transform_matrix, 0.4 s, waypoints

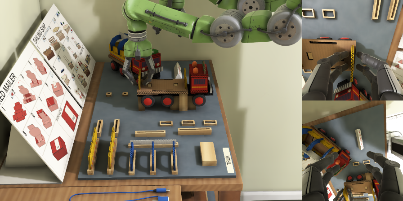R 475 -281 199, 9 0 -100, -97 21 -8, 70, tips 19 -43 147, 18 43 147, -18 43 146, -18 -42 147. L 585 -28 115, -1 -2 -100, 100 0 -1, 17, tips 18 16 146, 18 -17 147, -18 -17 146, -18 17 147. Base. Camera 513 1531 833, 2 -89 -46, -100 -1 -3
right matrix: -0.210 -0.974 0.085 0.475 -0.978 0.210 0.000 -0.281 -0.018 -0.083 -0.996 0.199; gripper: 0.070; thumb: 0.019 -0.043 0.147; index: 0.018 0.043 0.147; middle: -0.018 0.043 0.146; ring: -0.018 -0.042 0.147
left matrix: 0.001 1.000 -0.005 0.585 1.000 -0.001 -0.022 -0.028 -0.022 -0.005 -1.000 0.115; gripper: 0.017; thumb: 0.018 0.016 0.146; index: 0.018 -0.017 0.147; middle: -0.018 -0.017 0.146; ring: -0.018 0.017 0.147
base: 0.000 0.000 0.000

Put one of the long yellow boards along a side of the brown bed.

right ring: -0.018 -0.043 0.147
left matrix: 0.002 1.000 0.000 0.590 1.000 -0.002 -0.020 -0.004 -0.020 0.000 -1.000 0.166; middle: -0.018 -0.018 0.146
